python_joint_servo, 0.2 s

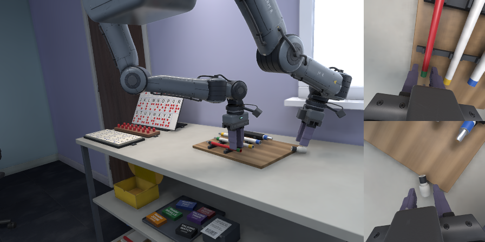R joints 27 5 18 45 -63 -83 -80, 489 -251 51, -17 25 -95, 82 57 0, 38. L joints 4 -8 -50 76 27 -85 105, 329 -69 51, 0 1 -100, 99 -14 0, 27. Torso joints 632. Base. Camera -459 -585 358, 69 70 -21, 70 -71 -8
right.servo_j([0.478, 0.085, 0.318, 0.789, -1.106, -1.448, -1.405])
right.gripper.move(0.038)
left.servo_j([0.064, -0.137, -0.870, 1.334, 0.474, -1.478, 1.833])
left.gripper.move(0.027)
torso.move(0.632)
base.move(0.000, 0.000, 0.000)

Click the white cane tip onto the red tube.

right.servo_j([0.484, 0.113, 0.237, 0.723, -1.010, -1.353, -1.464])
left.servo_j([0.056, -0.153, -0.846, 1.287, 0.463, -1.430, 1.824])
